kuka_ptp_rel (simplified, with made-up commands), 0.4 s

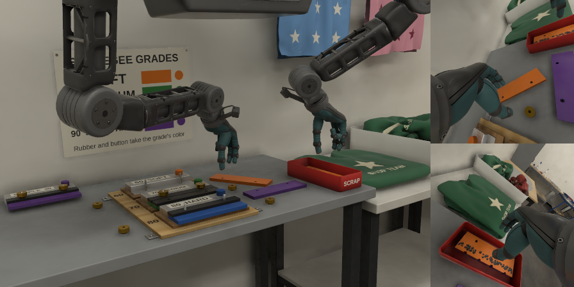R joints -66 60 -10 135 -6 -90 153, 84 -413 946, 0 0 -100, -7 -100 0, 54, tips 15 12 125, 24 82 126, 7 82 126, -10 40 65. L joints 8 9 -75 99 -2 -58 20, 234 -164 918, 1 1 -100, -53 85 0, 61, tips 15 -9 124, 24 -84 126, 6 -85 126, -10 -40 66. Torso joints 576. Base. Camera -773 578 1236, 80 -56 -21, -58 -82 -3

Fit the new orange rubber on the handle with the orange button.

R: PTP_REL {A1 1.57, A2 8.56, A3 -4.50, A4 -0.19, A5 3.76, A6 0.92, A7 8.21}
L: PTP_REL {A1 2.37, A2 -5.93, A3 -1.51, A4 -7.05, A5 2.36, A6 1.68, A7 -2.74}
L: GRIP(61.0)
